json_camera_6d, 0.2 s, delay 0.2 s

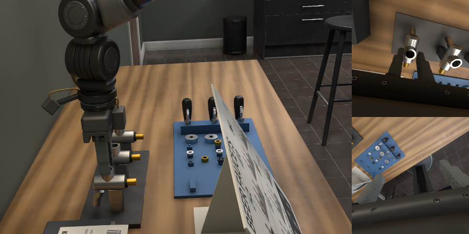R 100 -497 1229, 5 92 40, 36 -39 85, 110. L -133 89 902, 5 91 40, 1 -41 91, 26. Camera 552, -5 -92 -40
{"right": {"position": [0.100, -0.497, 1.229], "rotation": [-0.931, -0.103, 0.350, 0.362, -0.389, 0.847], "gripper": 0.110}, "left": {"position": [-0.133, 0.089, 0.902], "rotation": [-0.999, 0.041, 0.025, 0.006, -0.405, 0.914], "gripper": 0.026}}

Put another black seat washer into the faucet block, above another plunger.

{"right": {"position": [0.100, -0.497, 1.229], "rotation": [-0.931, -0.103, 0.350, 0.362, -0.389, 0.847], "gripper": 0.110}, "left": {"position": [-0.119, 0.066, 0.903], "rotation": [-0.998, 0.028, 0.059, 0.042, -0.406, 0.913], "gripper": 0.031}}
